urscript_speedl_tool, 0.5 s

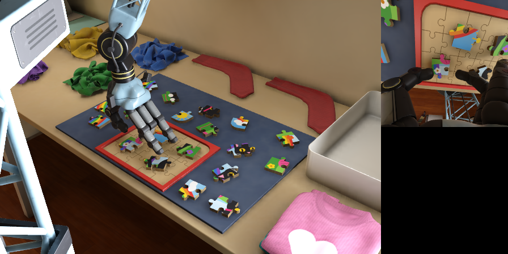R -191 709 1012, 3 100 -2, 80 -3 -59, 47, tips 0 -36 157, 30 120 161, 0 34 160, -30 120 161. Camera 1520, -2 56 83, 100 4 0

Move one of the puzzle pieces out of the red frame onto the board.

speedl(in_tool([-0.001, -0.012, 0.004, -0.01, -0.01, 0.06]), a=5)
rq_move(176)
set_thumb([0.000, 0.000, 0.000])
set_index([0.000, -0.001, 0.002])
set_middle([0.000, 0.000, 0.000])
set_ring([0.000, -0.001, 0.002])
